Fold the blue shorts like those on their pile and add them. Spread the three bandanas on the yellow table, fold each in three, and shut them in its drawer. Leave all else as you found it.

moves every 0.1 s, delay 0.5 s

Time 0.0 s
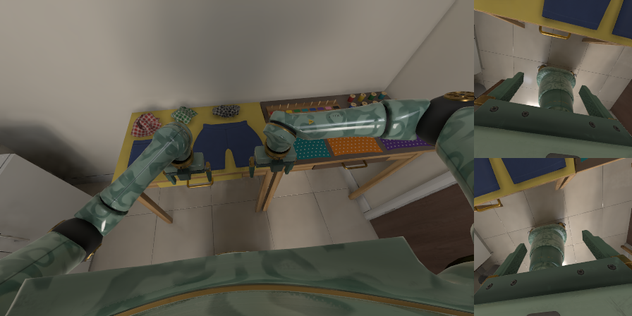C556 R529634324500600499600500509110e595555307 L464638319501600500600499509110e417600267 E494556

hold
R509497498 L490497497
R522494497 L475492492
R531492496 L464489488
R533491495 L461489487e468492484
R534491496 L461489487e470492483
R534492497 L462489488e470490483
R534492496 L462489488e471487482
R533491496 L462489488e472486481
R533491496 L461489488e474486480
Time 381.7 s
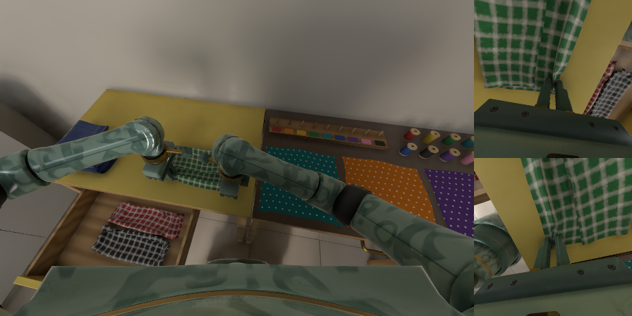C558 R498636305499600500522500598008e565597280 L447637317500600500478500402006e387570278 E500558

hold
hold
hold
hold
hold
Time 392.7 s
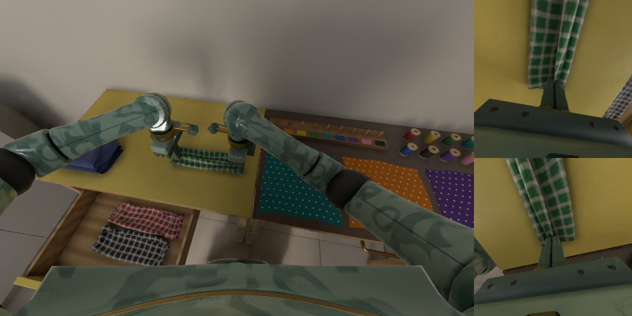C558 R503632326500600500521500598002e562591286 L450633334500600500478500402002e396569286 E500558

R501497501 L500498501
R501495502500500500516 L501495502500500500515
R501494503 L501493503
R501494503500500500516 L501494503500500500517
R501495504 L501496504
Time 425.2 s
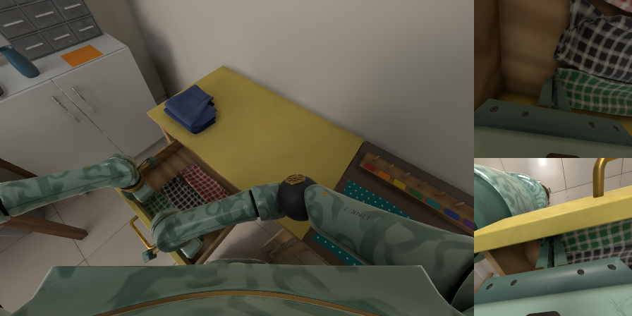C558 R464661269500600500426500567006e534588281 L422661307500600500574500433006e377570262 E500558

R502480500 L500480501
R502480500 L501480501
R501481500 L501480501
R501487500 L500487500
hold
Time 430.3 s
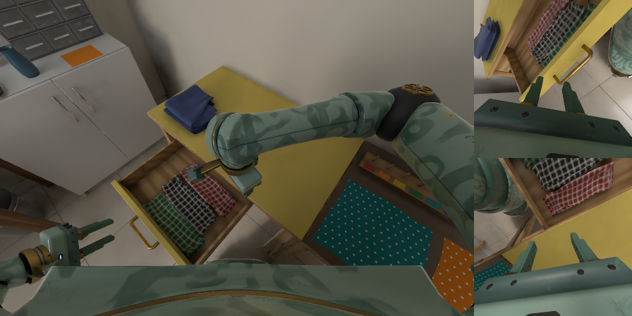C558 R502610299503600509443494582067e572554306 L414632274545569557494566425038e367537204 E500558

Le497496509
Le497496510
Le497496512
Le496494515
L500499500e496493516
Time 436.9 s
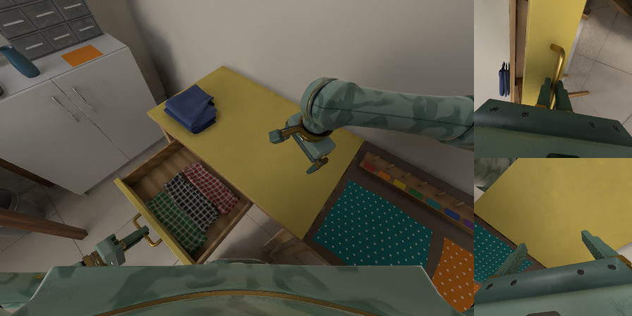C558 R545606319507598516455489589107e610551290 L429655278560543568472590467010e369564244 E500558

L515498517
L516498517
L516498518
L516498518
L516498518
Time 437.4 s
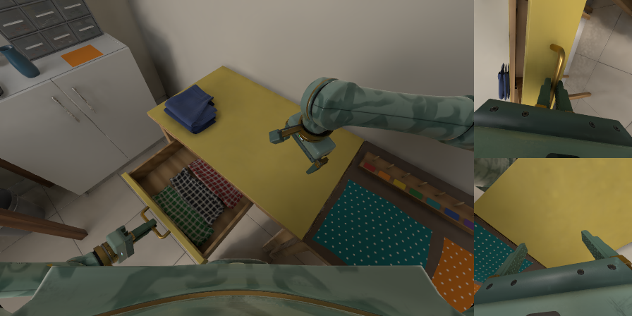C558 R545606319507598516455489589107e610551290 L434655284560543568472590467010e370566246 E500558

L517498519
L518498520
L518498520
L517498520
L517498519
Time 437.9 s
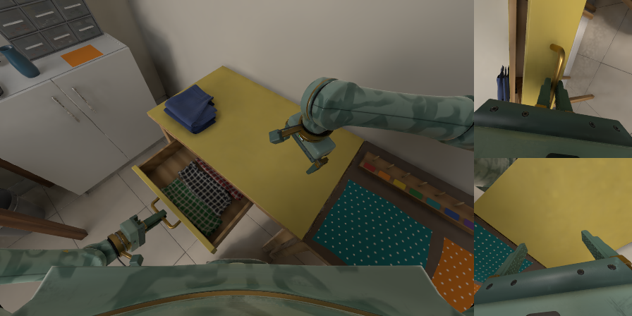C558 R545606319507598516455489589107e610551290 L441655291560543568472590467010e372568249 E500558

L517498520
L518498520
L517497520
L517497519
L517497519
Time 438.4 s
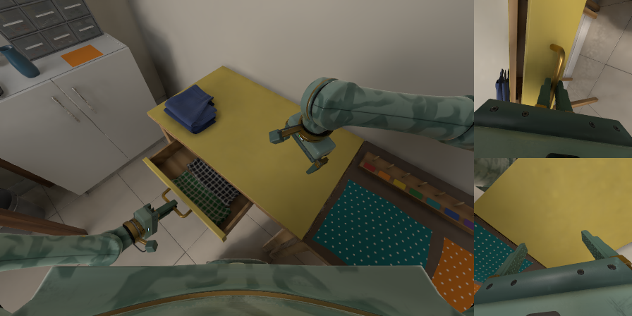C558 R545606319507598516455489589107e610551290 L448655299559543568472590467010e375572253 E500558

L517497519
L516497518
L515497518
L515497518e510504514
L514497517
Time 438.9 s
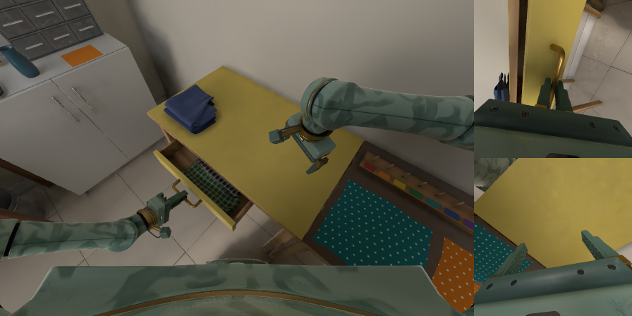C558 R545606319507598516455489589107e610551290 L456655309559544568471590467010e379576258 E500558

L514497516
L513497515
L512497514
L511497513
L511497513
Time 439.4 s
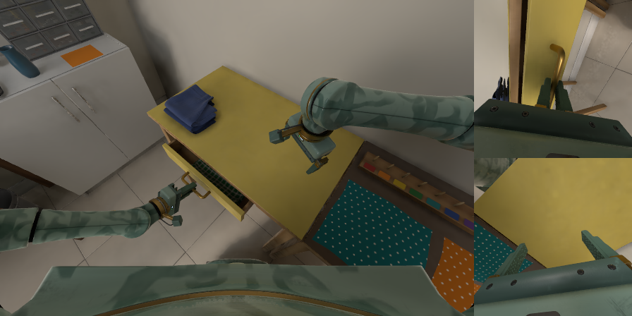C558 R545606319507598516455489589107e610551290 L463655317559544568471590467010e383578264 E500558

L510497512
L509497511
L508497510
L507497509
L505497507
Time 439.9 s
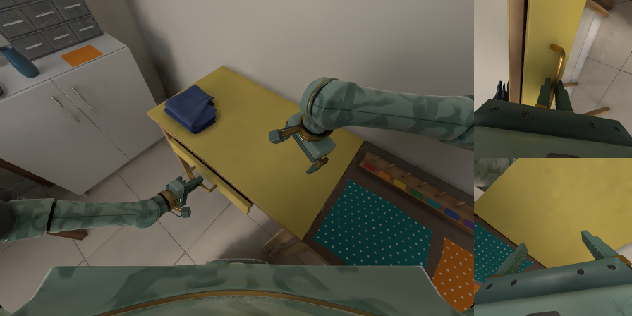C558 R545606319507598516455489589107e610551290 L468655322560544567471590467010e387580268 E500558

hold
hold
L502497504501500499500
hold
hold
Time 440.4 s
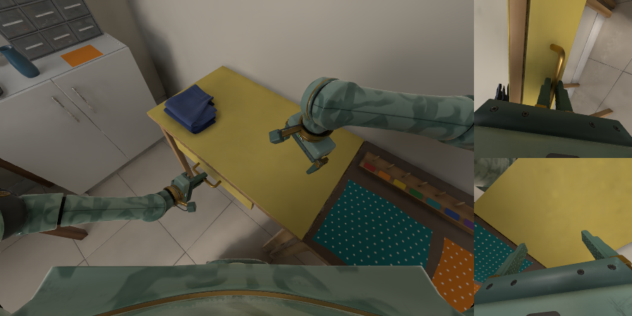C558 R545606319507598516455489589107e610551290 L472655326560544567471590467010e390581270 E500558

L504497505
L505497506
L505497507
L505497507
L506497507
L506497507
L505497507
L505497507
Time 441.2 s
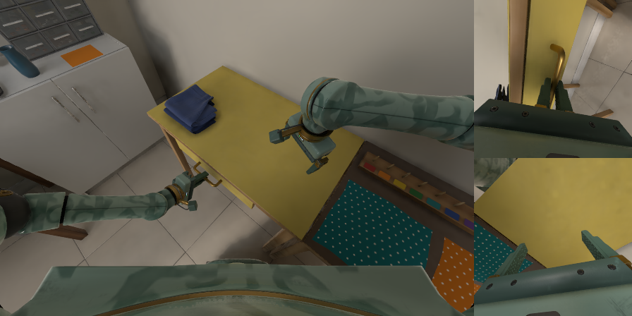C558 R545606319507598516455489589107e610551290 L473655327560543567472590467010e391581271 E500558

hold
hold
hold
L502497503
L503497504
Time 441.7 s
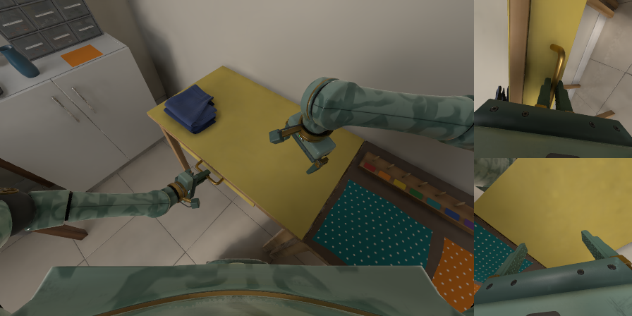C558 R545606319507598516455489589107e610551290 L475655329560543567472590467010e392582272 E500558

L504497505
L504497505
hold
hold
L504497506
L505497507
L506497508
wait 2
L503497505
R501500500 L501497502502500500510
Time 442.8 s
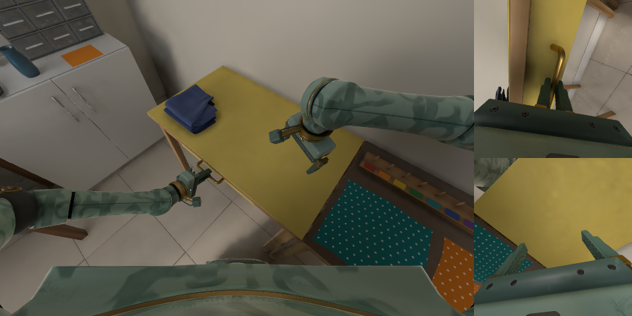C558 R545606319507598516455489589107e611551290 L476655330560543567472590467010e393582273 E500558

L501497502502500500503
L501497502501500500516
hold
L499500499500500500513
hold
L499499498
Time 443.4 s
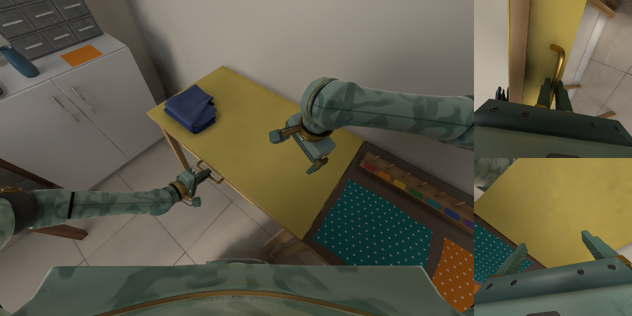C558 R545606319507598516455489589107e610551290 L475655330560543568472590467010e393582273 E500558

L494495492
L488492485
L485490482
L484489481500501500520
L483485479
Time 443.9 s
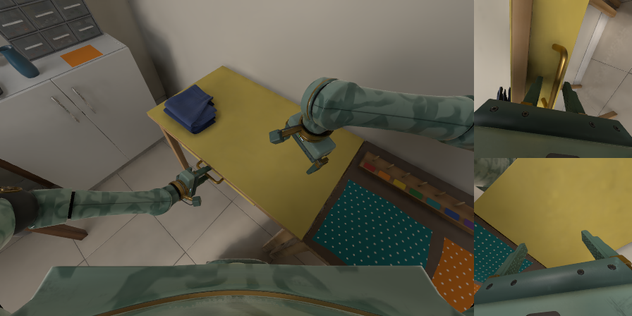C558 R545606319507598516455489589107e610551290 L476655331560543568472590468039e393582273 E500558

L481481477501500500529
L480479477
L480480477500500499510
L484481480
L487483484500500500510
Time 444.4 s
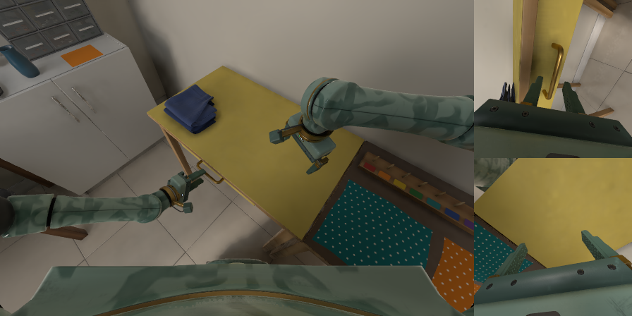C558 R545606319507598516455489589107e610551290 L469651324560543568472590468051e386578268 E500558

L489484486
L489484487501501500510
L489484487
L490485487
L494490492
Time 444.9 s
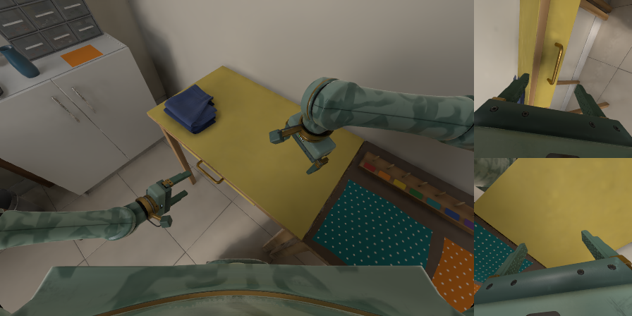C558 R545606319507598516455489589107e610551290 L459641312560543568472590468090e375568258 E500558

hold
hold
L500500500
hold
hold
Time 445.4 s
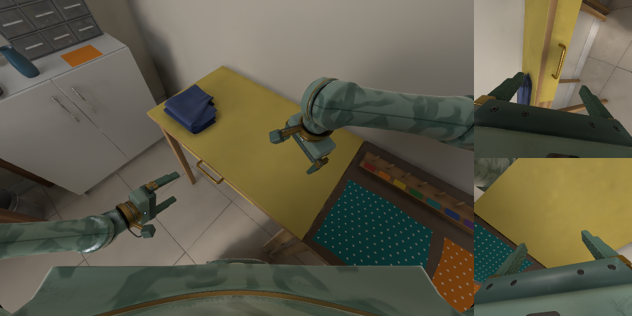C558 R545606319507598516455489589107e610551290 L453632305560542568472591469110e369560251 E500558

hold
hold
hold
hold
hold
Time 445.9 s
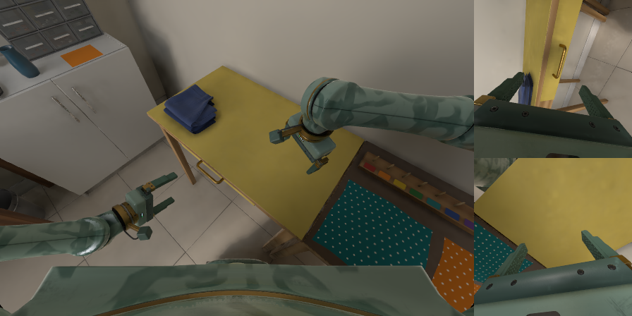C558 R545606319507598516455489589107e610551290 L452631304560542568472591469110e368559250 E500558

hold
hold
hold
hold
hold
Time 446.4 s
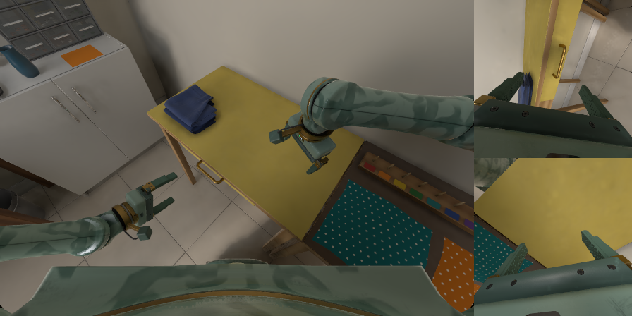C558 R545606319507598516455489589107e610551290 L452631304560542568472591469110e368559250 E500558

done
